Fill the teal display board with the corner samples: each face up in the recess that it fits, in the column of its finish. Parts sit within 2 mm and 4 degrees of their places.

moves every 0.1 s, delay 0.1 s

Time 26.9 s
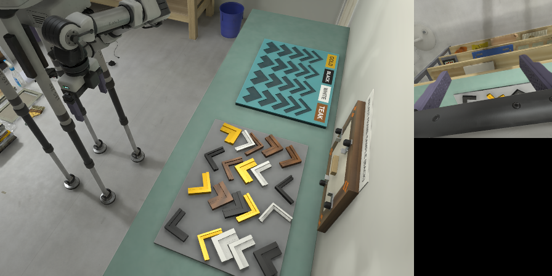C552 R419657401500600500535500594110e459624477

hold
B503500500
B511499500
B523498499
B536496498
B547495498
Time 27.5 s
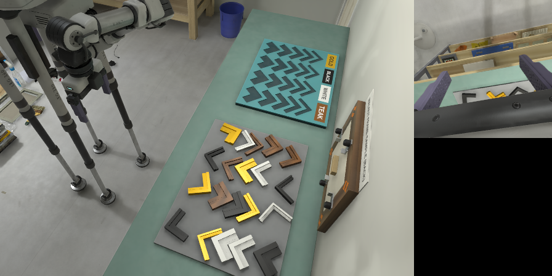C552 R422657400500600500535500594110e462624475

B556494498
B563493498
B568493497
B570493497
B571493497
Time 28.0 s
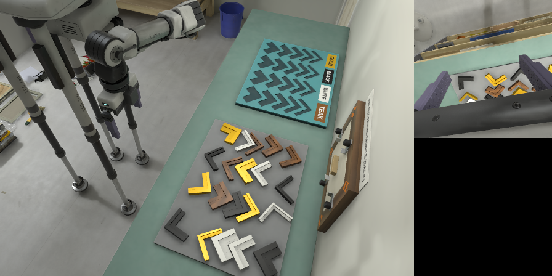C552 R450657384500600500535500594110e487624462

B569493497
B566493497
B560493498
B552494498
B542496498
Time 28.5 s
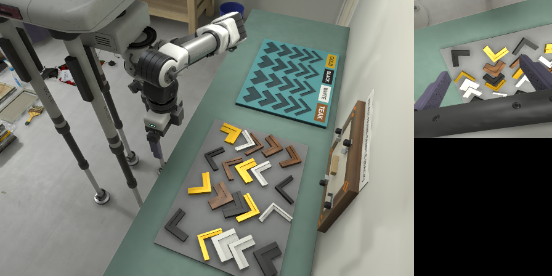C552 R477657370500600500536500593110e518624445

B531497498
B520498499
hold
hold
hold
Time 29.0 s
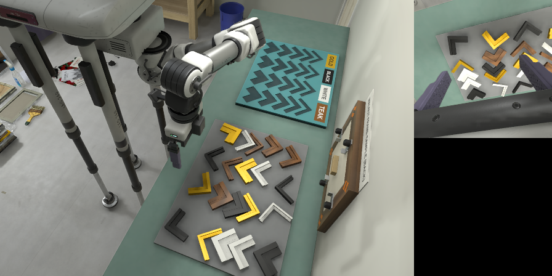C552 R489658363500600500537500593110e530624438

hold
hold
hold
hold
R506504502500498500460
R513510505500495500460
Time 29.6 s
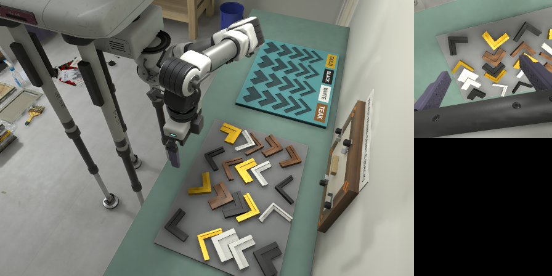C552 R489657363500600500537500593110e530624438

R522517509500491500460
R528522512500488500500
R536528514500486500460
R540531516500486500460
R543534517500486500465
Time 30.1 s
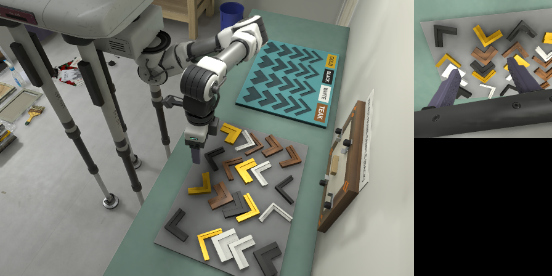C552 R500666368500600500521500598070e535629447

R543534517500486500500
R542535517500485500500
R542534517500486500500
R542535517500486499500
R541536517501486499500
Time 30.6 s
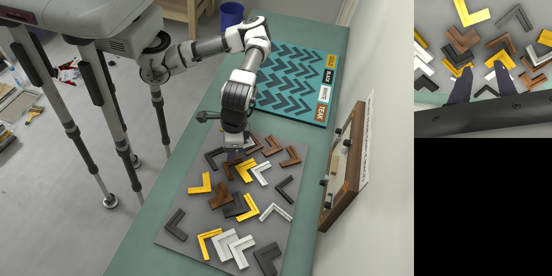C552 R521683376499600500497500600035e540638462

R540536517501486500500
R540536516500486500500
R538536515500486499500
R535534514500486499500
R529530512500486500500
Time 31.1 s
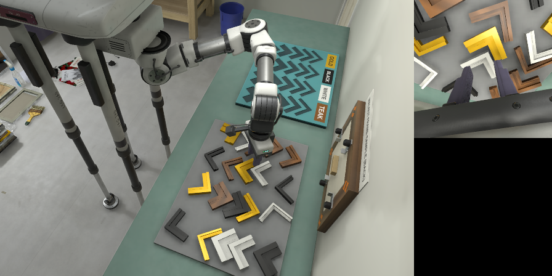C552 R541701384500600500473499596035e542647473

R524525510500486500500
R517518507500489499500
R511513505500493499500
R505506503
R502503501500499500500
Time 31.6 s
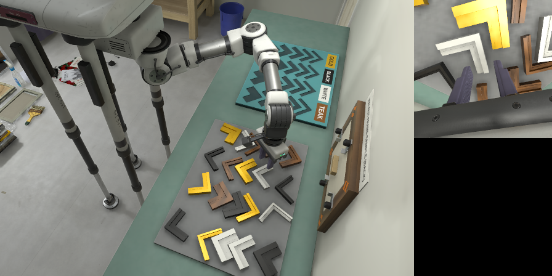C552 R552713389500600501454499589035e543652477

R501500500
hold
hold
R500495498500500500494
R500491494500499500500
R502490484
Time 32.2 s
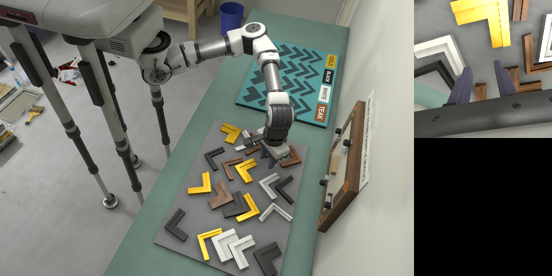C552 R552713389500600501453499588035e543653477

R504493476500498500500
R504499472
R504505475499498500500
R503508482
R502508490
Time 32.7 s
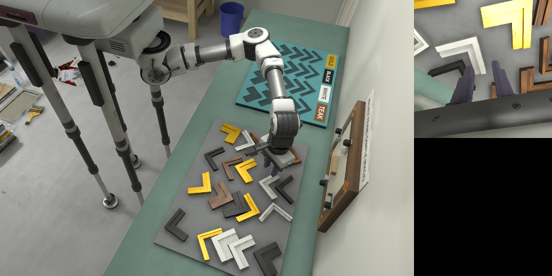C552 R554711378499600501450499587029e544652467

R501505496500499500500
hold
hold
hold
R499506500
R498512500
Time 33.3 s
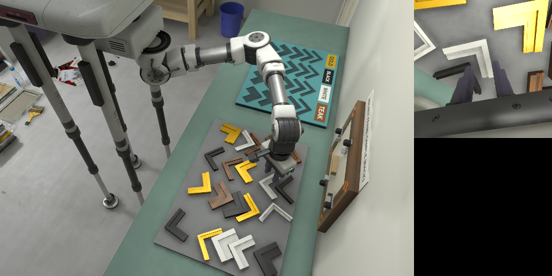C552 R554713376499600500449500586029e544653464

R499517501
R500517501
R500515500
R500511500
R499506500
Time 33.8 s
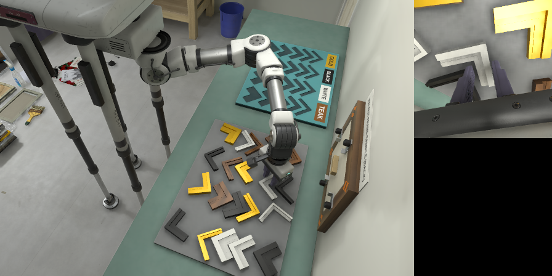C552 R554721376499600500449500586029e545657465

hold
R500500500
R501500500500500500483
hold
hold
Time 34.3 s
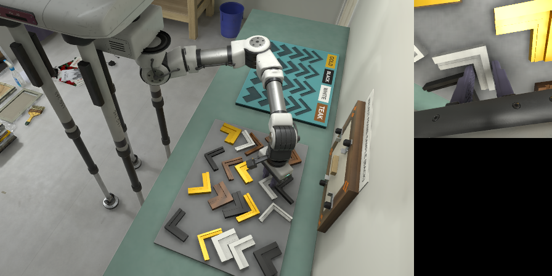C552 R554722376499600500449500586029e545657465

hold
hold
hold
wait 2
R500493500
R500486501
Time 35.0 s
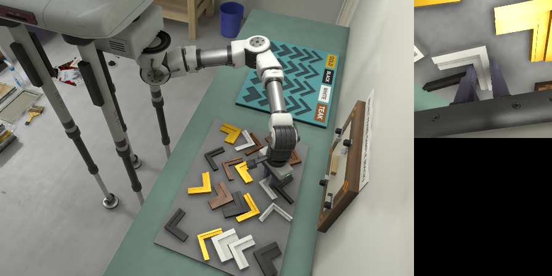C552 R554722376499600500449500586022e545657465

R501481504500498500500
R502481510500495500500
R505484517500490500500
R507489523500485500500
R508494526500481500500
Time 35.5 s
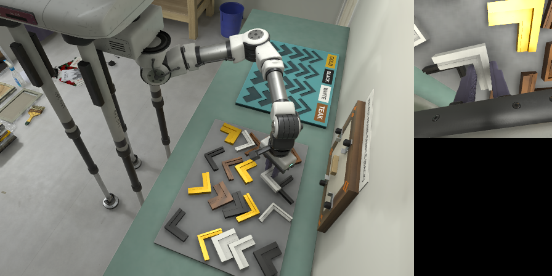C552 R555714381499600500441500581022e544653468

R508496526500479500500
R508497526500479500500
R508498527501480500500
R508499527501480500500
R508499527500479500500
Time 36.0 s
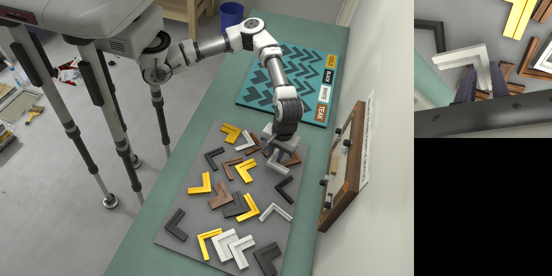C552 R559712394500600500417500556022e542650480

R508500527500479500500
R508500527500479500500
R508500527500480500500
R508500527500480500500
R508500527500479500500
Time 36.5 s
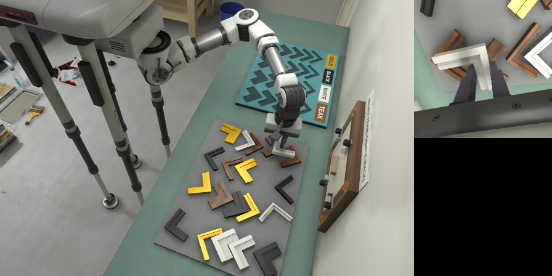C552 R563712407500600500403500522022e538648492

R508500526500479500500
R508500526500479500500
R508500527500480500500
R508500527500480500500
R508499527500479500500
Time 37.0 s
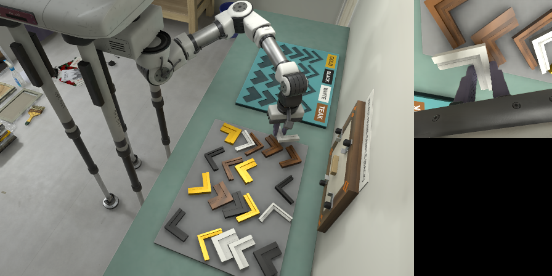C552 R567712421500600500401500486022e533646502

R508499527501479500500
R508500527501479500500
R508500527500480500500
R508500527500479500500
R508500527500479500500
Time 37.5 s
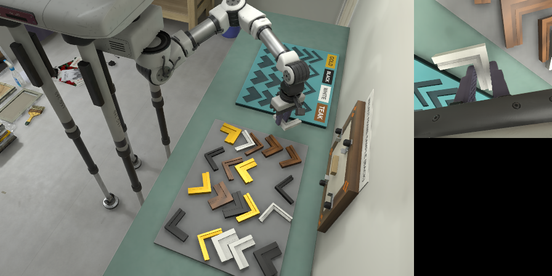C552 R571712434500600500412500452022e527644510

R508500526500479500500
R508500527500480500500
R508500527500480500500
R508500527500480500500
R508500527500479500500
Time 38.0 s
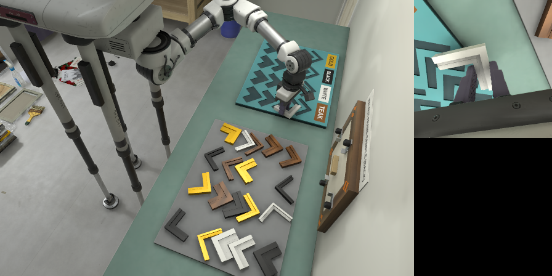C552 R575712447499600500435499424022e521643517

R508500527501479500500
R507500526501479500500
R507500526500480500500
R508499527500480499500
R509499528500479499500
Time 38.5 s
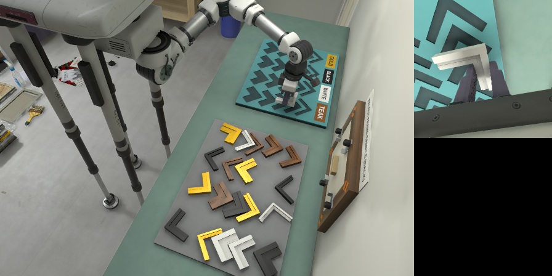C552 R579712461499600500466500406022e516641522

R508500527500479500500
R508501527500479500500
R508501527500480500500
R508500527500480500500
R507500526500479500500
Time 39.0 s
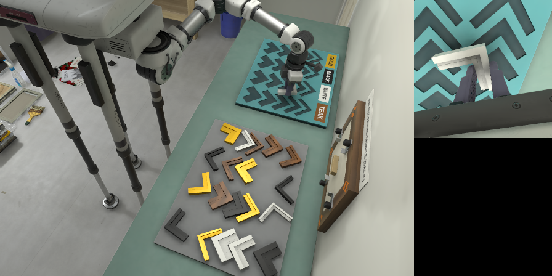C552 R583712474499600500502500400022e512641526

R507501526500479500500
R508503527500480500500
R508504527500482500500
R507506524501486500500
R505508517501491500500
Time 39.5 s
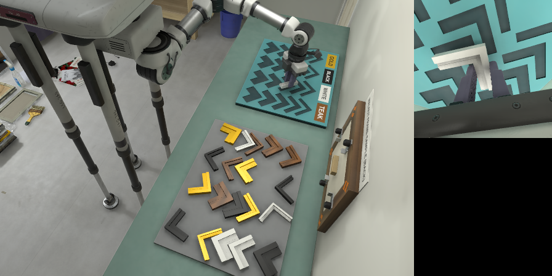C552 R587713487499600499535500406022e509641528

R503509509
R501507503
hold
hold
hold
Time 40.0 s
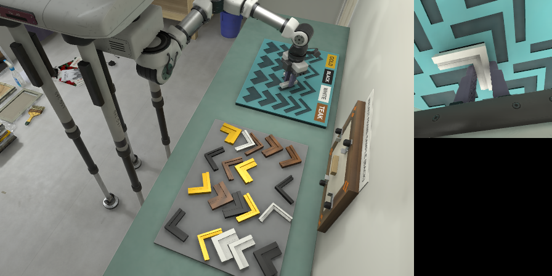C552 R588716491499600500540500408022e509642529

hold
R498503500
R497507501499500499500
R498509501
R499508501
R500507500
R500506500
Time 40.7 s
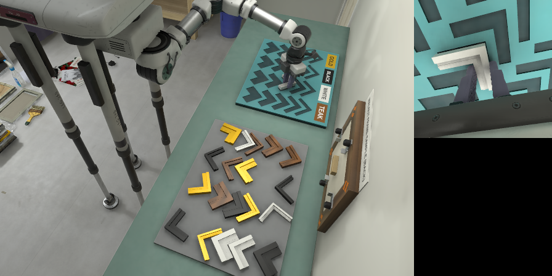C552 R587719491500600499540499408022e508643530

R500505500
R500504499
R500503500
hold
hold
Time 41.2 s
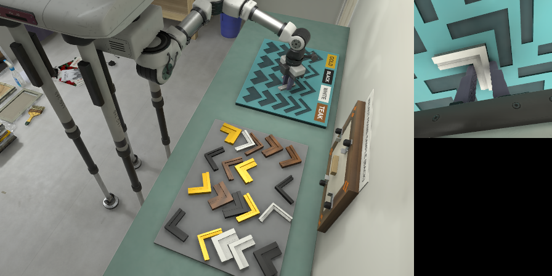C552 R587721491500600499540499408022e508644530

R500501500500500500510
R500501500500500500507
hold
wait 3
R500497500
R500492499
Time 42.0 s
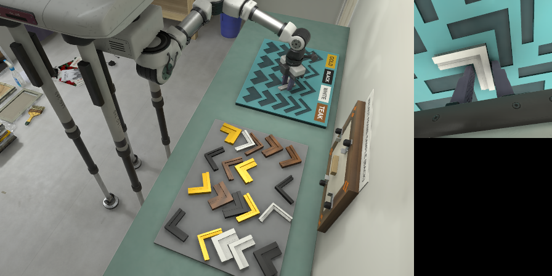C552 R587722491500600499540500408029e508644530

R499484496
R497477489
R493477476e501495497
R488482461500499500500e505502497
R484490452500499501512e509501493
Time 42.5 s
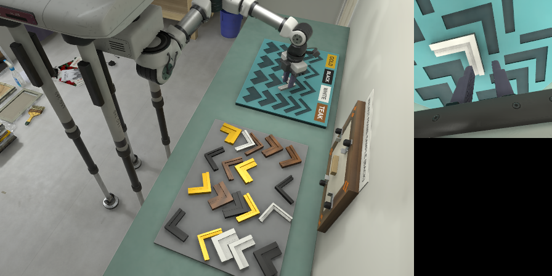C552 R586713487500600499540499408029e508641529

R483494448500499501500e512494488
R483497447e515495485
R483499446500499500500e518507487
R483501446e520510486
R483501446499499500500e521505481
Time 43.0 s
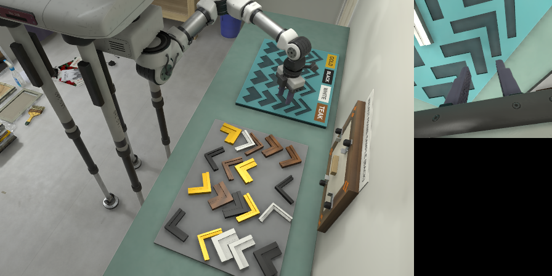C552 R577710459500600500542500409041e514641524

R483500446e521497476
R483500446500499500500e521496473
R483500446500499500500
R483501446500499500500
R483501448
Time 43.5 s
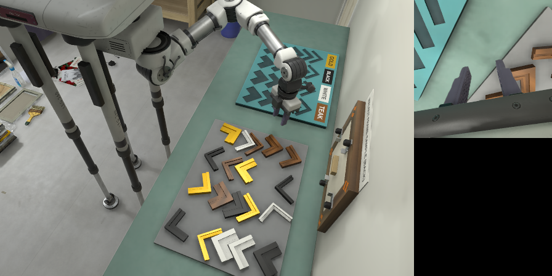C552 R568710432500600500543500410041e525641512

R484503451500499500500
R486505457
R489506465499499500500
R492506474499499500500
R494505482
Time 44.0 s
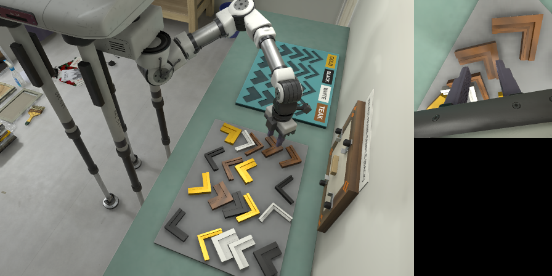C552 R561712410500600500545500411041e534640496

R497504489
hold
hold
hold
hold
R499505500
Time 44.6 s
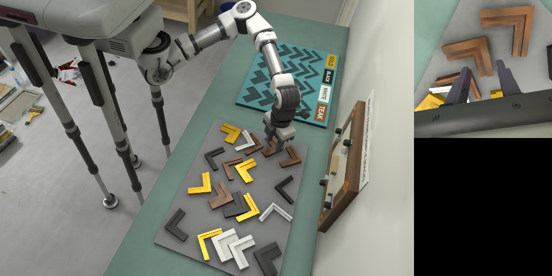C552 R560714407499600500545500411041e535641492

R498510500
R498515501
R500517501
R501516500
R500512500
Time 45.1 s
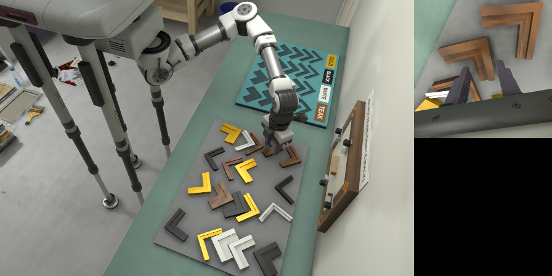C552 R559719407499600499545500411041e536643492

R500506500
hold
hold
R500500500500500500477
hold
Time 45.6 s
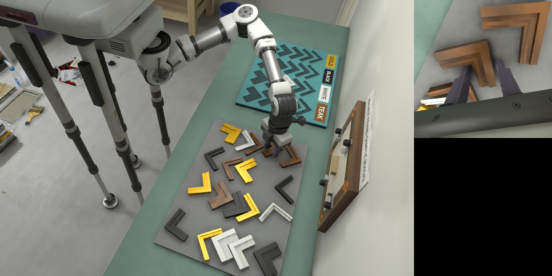C552 R559722407499600499545500411041e537644492

hold
hold
hold
hold
R500494500
R500488501
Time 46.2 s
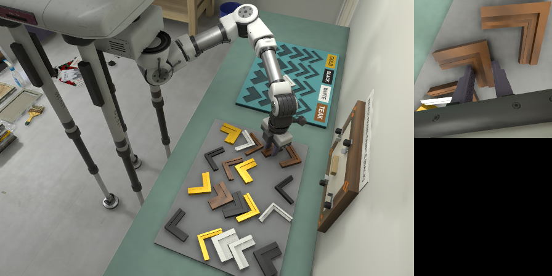C552 R559722407499600499545500411028e537644492

R500480507
R500478516
R501481531
R502488544500501500500
R503493553e476500543
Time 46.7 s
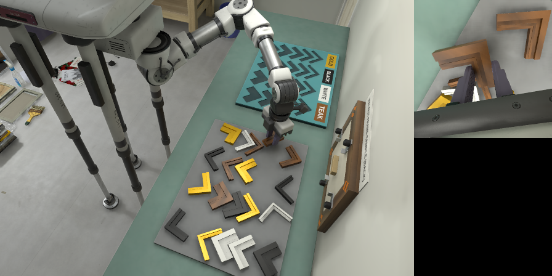C552 R560713415500600499545499411028e533640497

R502496555500502501500
R502499555
R502501555
R503501555501501500500
R503501554501502500500
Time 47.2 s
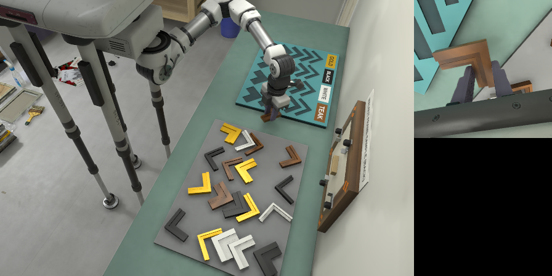C552 R561712440499600499543499410028e519640518

R502502551
R501504547500501500500
R501506539500501500500
R501508530
R501510518
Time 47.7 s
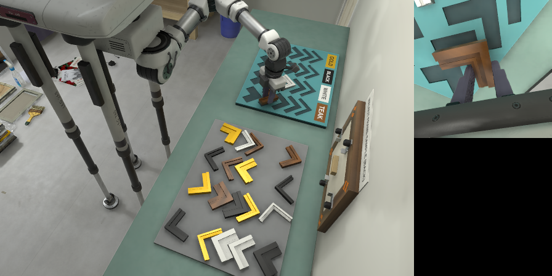C552 R562713464499600499541499409028e505642532

R501510508
R501507502
hold
hold
hold
R500504500
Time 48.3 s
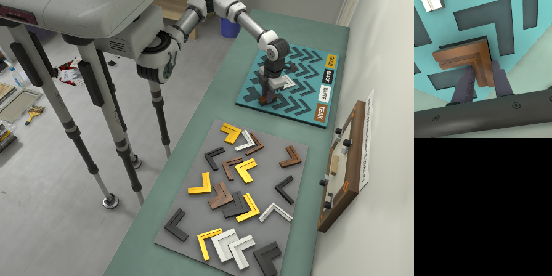C552 R562717469499600499541499409028e502644534

R501508500500500499500
R501509500
R501507500
R500506500
R500505500
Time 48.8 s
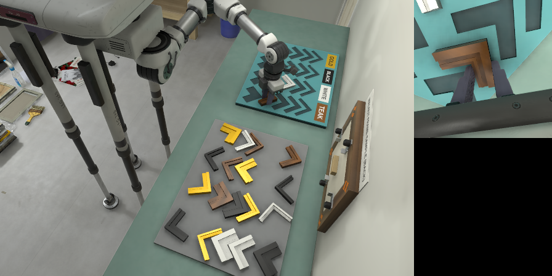C552 R563720469500600499541499409028e503646534

R500503500
hold
hold
R500502500500500500510
R500502500500500500507
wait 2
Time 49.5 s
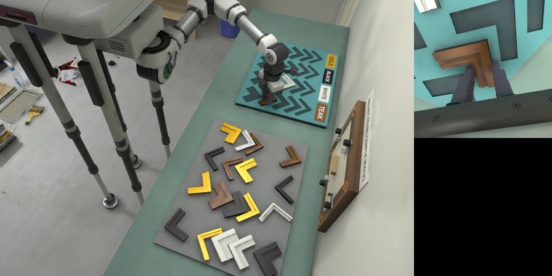C552 R563721469500600499541499409028e503646534

hold
hold
R500497499
R500491499
R497483495499499500500
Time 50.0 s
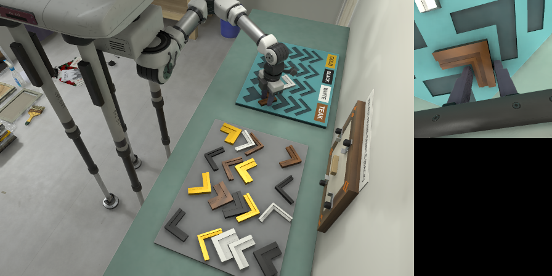C552 R562721469500600499541499409035e503646534

R490477488500497500500
R481478476500494500500e500486495
R472485464500489500500e507496494
R466492455500486500513e515505492
R463496452500484500500e519500486
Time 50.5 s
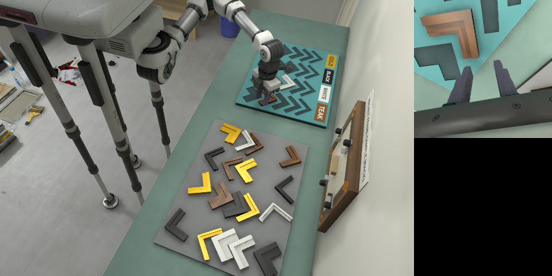C552 R556712460500600499548499412035e503641532

R463498452500484501500e521493482
R462500453500484501500e527502479
R464501454500484501500e530504475
R465503456500484500500e528497471
R469503460500484500500e524489469
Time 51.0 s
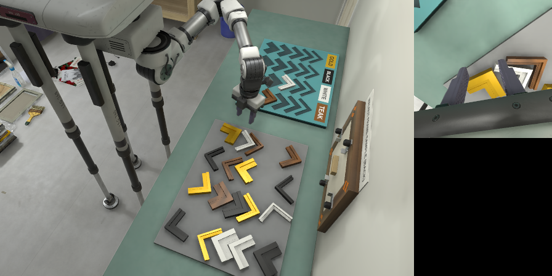C552 R537711437500600500570500429048e515642523

R473504466500484500500
R480505475499485501500
R487505483499489501500
R492504490500494500500
R497502496500497500500
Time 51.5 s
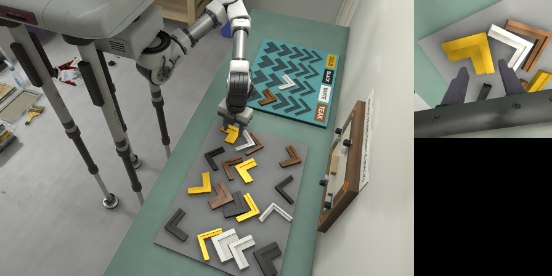C552 R525713421500600500586500449048e524637510

hold
hold
hold
R499505500
R499510501
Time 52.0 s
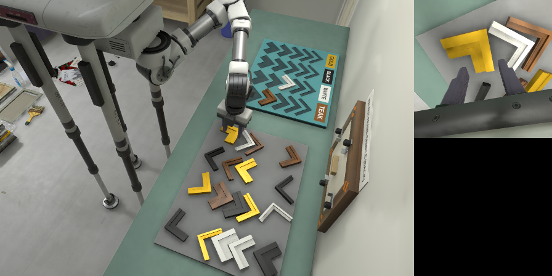C552 R524714421500600500587500451048e525637508

R499515501
R500517500
R500515500
R501511500
R500506500
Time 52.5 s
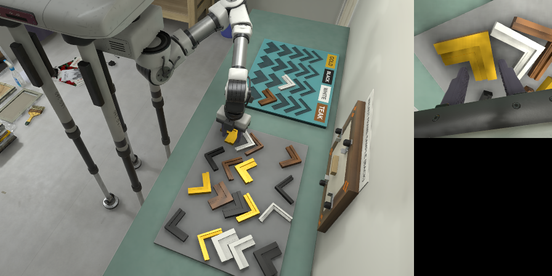C552 R524721421500600500587500451048e527639508

hold
hold
R500500500500500500477
hold
hold
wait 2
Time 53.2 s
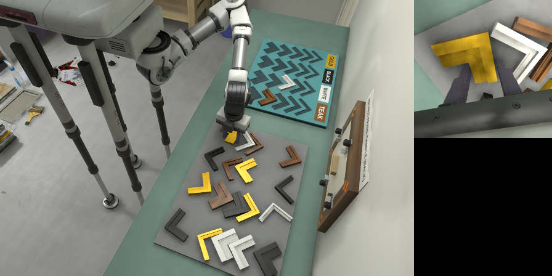C552 R524722421500600500587500451036e527640507

hold
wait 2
R500493500
R501486502
R504480511500501500500
R508479522500502500500
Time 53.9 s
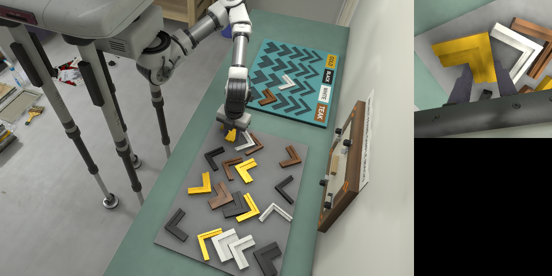C552 R524718421500600500587500451035e526639508

R514483538500504500500e470504539
R519490549500506500500
R522496556500507500500
R522498557500508500500
R522499557500508500500
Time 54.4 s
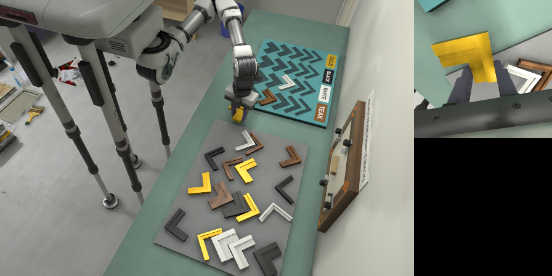C552 R533712443500600499582499443035e511641527

R521500557501508500500
R522500557501508500500
R522500557501508500500e465515522
R522500557500507500500
R521500557500507500500
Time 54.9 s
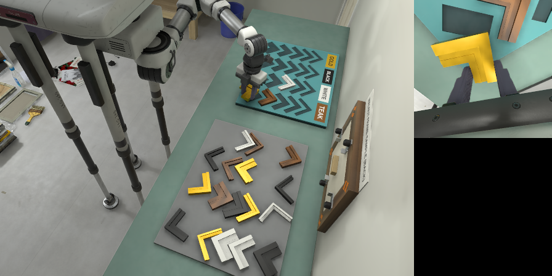C552 R543712471500600499574500432035e491647541

R521500557501508499500
R521500556501508499500
R522500556501508500500
R522500557500508500500
R522500557500508500500
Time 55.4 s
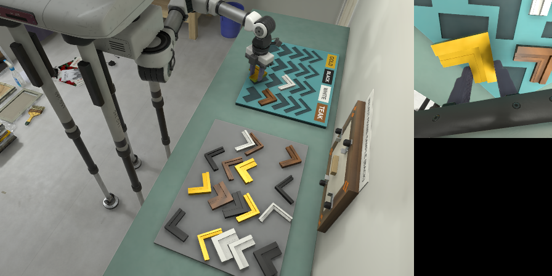C552 R553712496500600499565499424035e479652547

R522500557500507499500
R522499556501507500500
R522499556501508500500
R522499556501508500500
R522500556501508499500
